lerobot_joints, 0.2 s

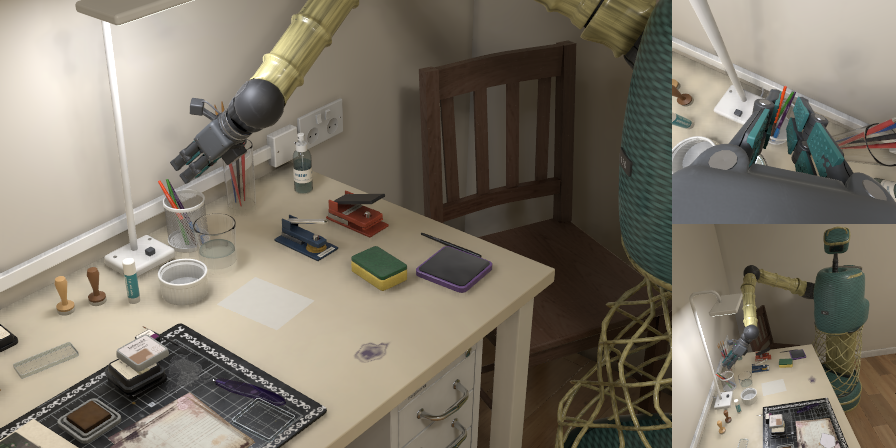R joints 119 23 40 91 -114 -59 -67, 963 -216 179, 63 -37 -68, -56 -83 -6, 20. Torso joints 575. Camera 744 1540 1073, -3 -86 -51, -100 5 -3
{"j1.pos": 119.3, "j2.pos": 22.9, "j3.pos": 39.9, "j4.pos": 90.8, "j5.pos": -114.0, "j6.pos": -58.7, "j7.pos": -66.9, "grip.pos": 18, "t1.pos": 574.6}

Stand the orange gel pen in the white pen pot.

{"j1.pos": 123.1, "j2.pos": 22.9, "j3.pos": 40.1, "j4.pos": 96.0, "j5.pos": -112.6, "j6.pos": -61.0, "j7.pos": -65.0, "grip.pos": 54, "t1.pos": 574.9}
